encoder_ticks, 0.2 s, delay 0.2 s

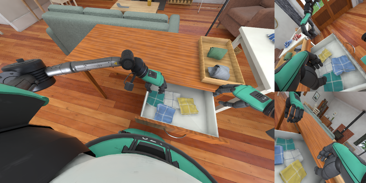R joints 99 108 -117 130 111 -20 -45, 387 -289 880, 26 21 -94, 73 60 33, 24, tips 15 27 124, 21 66 125, 4 66 125, -13 67 122, -28 68 109. L joints 61 49 -73 121 -102 50 160, 367 3 857, 1 -11 -99, -11 99 -11, 32, tips 15 -23 124, 21 -70 126, 4 -70 125, -12 -71 122, -28 -73 109. Torso joints 243. Base. Head 15 54. Camera 123 19 1276, 46 15 -87, 26 -97 -3
3172,3282,716,3529,3309,1825,1532,24,15,27,124,21,66,125,4,66,125,-13,67,122,-28,68,109,2737,2609,1218,3429,890,2622,3865,32,15,-23,124,21,-70,126,4,-70,125,-12,-71,122,-28,-73,109,243,0,0,2048,2219,2662

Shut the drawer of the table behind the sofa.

2944,3243,774,3577,3259,2124,1569,24,15,28,124,21,66,125,4,67,126,-13,67,122,-27,68,109,2735,2662,1253,3435,946,2601,3837,32,15,-23,124,21,-70,126,4,-70,125,-12,-71,122,-27,-73,109,242,0,0,2048,2219,2662
